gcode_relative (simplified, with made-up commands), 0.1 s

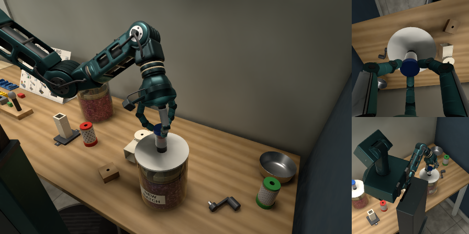R -51 -510 291, -2 -5 -100, 95 30 -3, 36, tips 0 -28 150, 22 13 150, -21 12 150. Base. Camera -533 -532 671, 81 -3 -58, -4 -100 0

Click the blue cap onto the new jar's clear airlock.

G91 G1 X0.0 Y0.1 Z-2.7 A0.0 B0.0 C0.0 S21.2
M100 (middle) 0.0 0.0 -1.1
